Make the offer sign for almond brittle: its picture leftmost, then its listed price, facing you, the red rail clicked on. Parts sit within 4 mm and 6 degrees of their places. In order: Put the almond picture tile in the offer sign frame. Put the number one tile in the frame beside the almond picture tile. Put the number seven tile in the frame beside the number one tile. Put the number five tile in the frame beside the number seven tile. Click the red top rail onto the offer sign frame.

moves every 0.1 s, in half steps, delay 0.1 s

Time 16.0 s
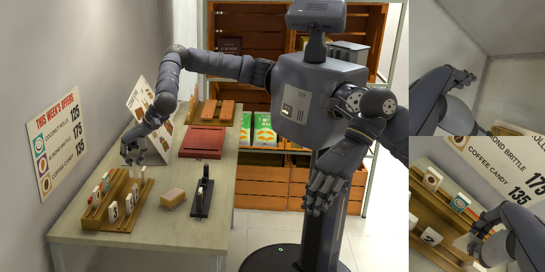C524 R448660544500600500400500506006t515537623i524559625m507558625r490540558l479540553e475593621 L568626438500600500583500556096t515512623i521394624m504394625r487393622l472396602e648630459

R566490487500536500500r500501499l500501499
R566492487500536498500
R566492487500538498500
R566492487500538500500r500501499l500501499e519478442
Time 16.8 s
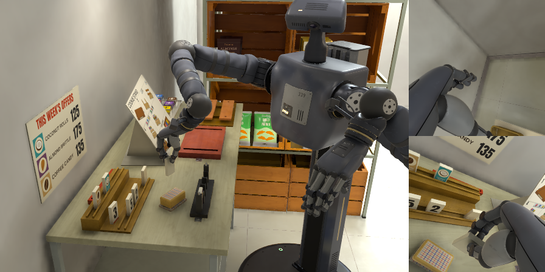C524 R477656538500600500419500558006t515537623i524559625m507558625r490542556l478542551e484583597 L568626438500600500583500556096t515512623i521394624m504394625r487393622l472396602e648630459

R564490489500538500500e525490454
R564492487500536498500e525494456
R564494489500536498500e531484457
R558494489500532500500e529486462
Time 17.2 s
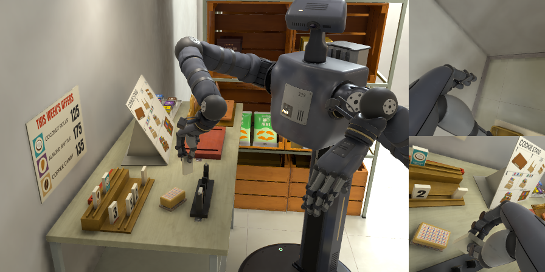C524 R491654536500600500438500579006t515537623i524559625m506558625r490543556l478542551e490580587 L568626438500600500583500556096t515512623i521394624m504394625r487393622l472396602e648630459

R548492491500530500500
R526496496500542498500
R506500500500560498500
R498502500500576500500
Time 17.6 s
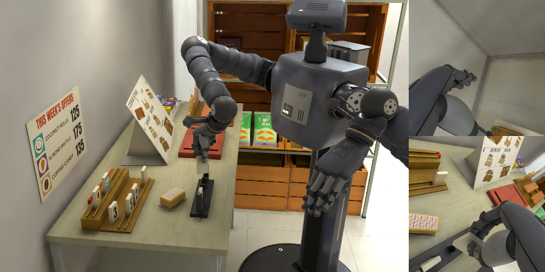C524 R500653534500600500465500594006t515537623i524559625m506558625r490543556l478542551e493581582 L568626438500600500583500556096t515512623i521394624m504394625r487393622l472396602e648630459

R498500500500584500500
R500500502500588500500
R500500502500590500500t500511496e484510518
R500500502498590500500
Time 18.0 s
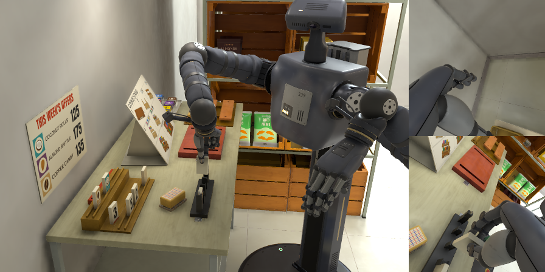C524 R500653534500600500528500596006t515537623i524559625m506558625r490543556l478542551e490585584 L568626438500600500583500556096t515512623i521394624m504394625r487393622l472396602e648630459

R498500500498590500500
R498500502500590500500
R498500502500590500500
R500498500498590500500
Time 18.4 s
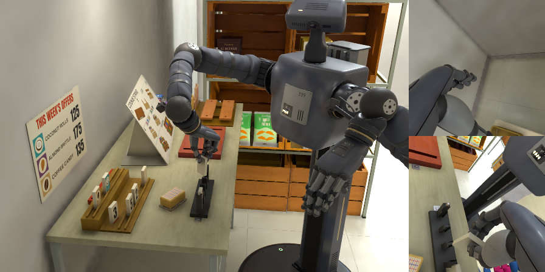C524 R500653534499600500583500556006t515537623i524558625m506558625r490543556l478542551e485586593 L568626438500600500583500556096t515512623i521394624m504394625r487393622l472396602e648630459

R500498500498588498500
R500498502500576498500
R500500502498560500500
R502506502490534500500
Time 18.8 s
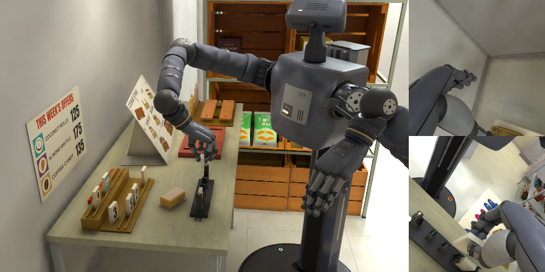C524 R499653534500600500600500499006t515537623i524558625m506558625r490543556l478542551e480584607 L568626438500600500583500556096t515512623i521394624m504394625r487393622l472396602e648630459

R502510504482510500500
R500514504480500502500
R500512504480498502500
R500508502
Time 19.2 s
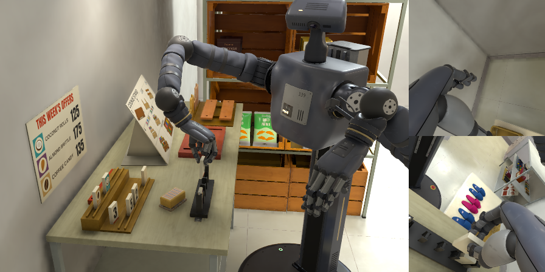C524 R500655534499599488599500489006t515537623i524558625m506558625r490543556l478542551e478585615 L568626438500600500583500556096t515512623i521394624m504394625r487393622l472396602e648630459

R500502502496500500500
hold
hold
R500516500498496496500
